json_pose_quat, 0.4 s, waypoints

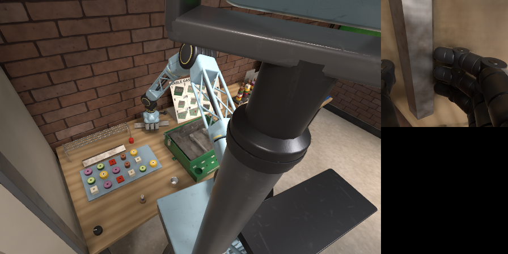R 828 60 18, 14 -3 -99, -96 23 -14, 63, tips 0 -92 175, 30 -6 165, 0 -6 166, -30 -6 165. Base. Camera -126 310 947, 63 -37 -68, -43 -90 9
{"arm": {"position": [0.828, 0.060, 0.018], "rotation": [0.045, -0.620, 0.782, -0.057], "gripper": 0.063, "thumb": [0.000, -0.092, 0.175], "index": [0.030, -0.006, 0.165], "middle": [0.000, -0.006, 0.166], "ring": [-0.030, -0.006, 0.165]}, "base": [0.000, 0.000, 0.000]}

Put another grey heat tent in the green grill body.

{"arm": {"position": [0.828, 0.060, 0.007], "rotation": [0.046, -0.619, 0.782, -0.058], "gripper": 0.064, "thumb": [0.000, -0.093, 0.175], "middle": [0.000, -0.005, 0.166]}}
